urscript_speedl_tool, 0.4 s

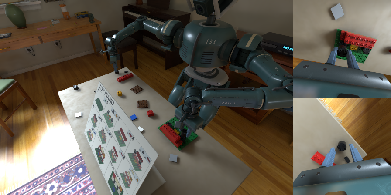R -262 588 1018, 0 100 0, -9 0 100, 46. L 155 563 394, 0 100 1, -60 0 80, 30. Base. Camera 633, -2 66 75, 100 4 0

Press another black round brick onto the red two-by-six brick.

speedl(in_tool([0.000, 0.000, 0.000, 0.00, 0.00, 0.00]), a=5) # right
rq_move(149) # right
speedl(in_tool([0.000, -0.002, 0.023, 0.00, 0.00, 0.00]), a=5) # left
rq_move(215) # left
set_base([0.000, 0.000, 0.000])
